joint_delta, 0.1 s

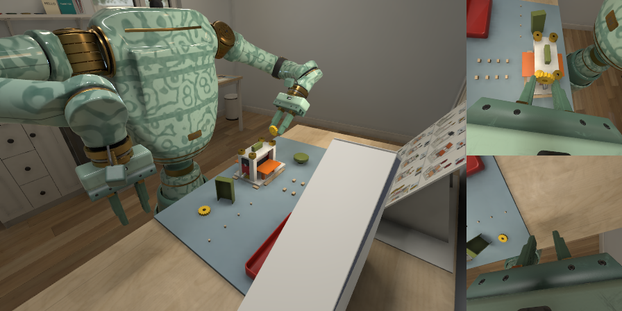R joints 105 74 -111 128 111 -93 86, 366 -326 159, 0 0 -100, -9 -100 0, 34. L joints 41 60 -44 117 127 -89 -35, 366 184 152, -16 -64 -75, -97 23 1, 31. Torso joints 327. Base. Camera 739 -423 450, -61 63 -49, 74 67 -7

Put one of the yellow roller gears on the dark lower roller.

R500500500501500499501500 L394543548491511599401490 B500500500
